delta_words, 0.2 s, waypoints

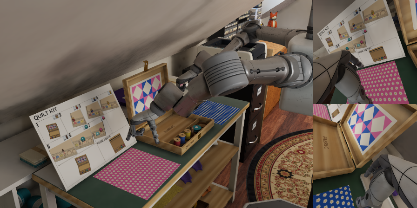R 154 643 1592, 0 100 0, -99 0 -15, 38, tips 12 14 134, 16 88 136, 7 47 80, -11 44 71. L -57 619 1072, 0 100 0, 99 0 -16, 73, tips 9 10 133, 17 -111 135, 7 -47 81, -11 -43 72. Base. Camera 738, 0 40 92, 100 0 0

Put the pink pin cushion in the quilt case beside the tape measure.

R left 47 down 3 away 29 cw 2 open 1t501500500i500500500m500500499r500500500 L right 0t500500500i500498500m500500500r500500501 B500500500
